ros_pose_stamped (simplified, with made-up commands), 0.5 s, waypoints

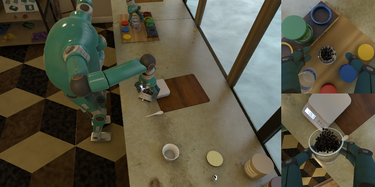R 399 -428 130, 3 5 -100, 87 -49 1, 62, tips 0 -43 145, 12 37 146, -12 36 146. L 417 333 65, 28 -30 -91, -74 -67 -1, 92, tips 0 55 145, 12 -54 147, -12 -54 147. Base. Camera 283 -1107 983, 7 62 -78, 99 -10 1
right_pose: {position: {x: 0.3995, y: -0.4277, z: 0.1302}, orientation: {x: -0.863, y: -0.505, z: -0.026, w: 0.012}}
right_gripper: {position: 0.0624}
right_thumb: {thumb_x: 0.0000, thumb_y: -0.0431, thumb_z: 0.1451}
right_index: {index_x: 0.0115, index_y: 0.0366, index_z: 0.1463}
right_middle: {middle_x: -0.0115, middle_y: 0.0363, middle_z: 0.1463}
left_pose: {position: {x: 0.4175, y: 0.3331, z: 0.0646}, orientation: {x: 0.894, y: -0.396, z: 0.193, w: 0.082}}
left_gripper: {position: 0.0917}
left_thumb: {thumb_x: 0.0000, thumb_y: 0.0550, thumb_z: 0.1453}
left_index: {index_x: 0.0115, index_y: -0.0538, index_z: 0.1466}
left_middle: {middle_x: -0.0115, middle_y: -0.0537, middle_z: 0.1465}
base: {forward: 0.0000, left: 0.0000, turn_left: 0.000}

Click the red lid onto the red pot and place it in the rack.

right_pose: {position: {x: 0.3994, y: -0.4276, z: 0.1307}, orientation: {x: -0.863, y: -0.504, z: -0.025, w: 0.012}}
right_gripper: {position: 0.0479}
right_thumb: {thumb_x: 0.0000, thumb_y: -0.0037, thumb_z: 0.1333}
right_index: {index_x: 0.0115, index_y: 0.0044, index_z: 0.1373}
right_middle: {middle_x: -0.0115, middle_y: 0.0041, middle_z: 0.1373}
left_pose: {position: {x: 0.3706, y: 0.3786, z: 0.0921}, orientation: {x: 0.918, y: -0.382, z: 0.102, w: 0.033}}
left_gripper: {position: 0.0919}
left_thumb: {thumb_x: 0.0000, thumb_y: 0.0552, thumb_z: 0.1453}
left_index: {index_x: 0.0115, index_y: -0.0539, index_z: 0.1465}
left_middle: {middle_x: -0.0115, middle_y: -0.0538, middle_z: 0.1465}
base: {forward: 0.0001, left: 0.0001, turn_left: 0.000}
